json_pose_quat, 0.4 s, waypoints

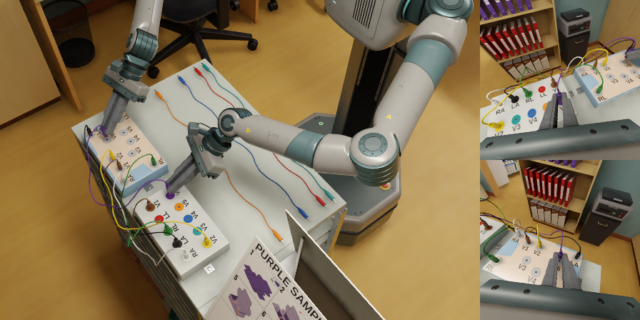R 837 -204 88, 68 19 -71, 26 -97 0, 11. L 788 67 90, 68 -18 -71, -25 -97 1, 11. Base. Camera 1055 734 1241, -33 -45 -83, -81 59 0
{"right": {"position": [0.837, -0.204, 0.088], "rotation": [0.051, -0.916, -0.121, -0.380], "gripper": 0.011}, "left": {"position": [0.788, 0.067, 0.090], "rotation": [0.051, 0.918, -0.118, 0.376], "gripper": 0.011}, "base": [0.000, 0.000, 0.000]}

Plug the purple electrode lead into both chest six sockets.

{"right": {"position": [0.837, -0.206, 0.084], "gripper": 0.000}, "left": {"position": [0.788, 0.067, 0.085], "gripper": 0.000}}
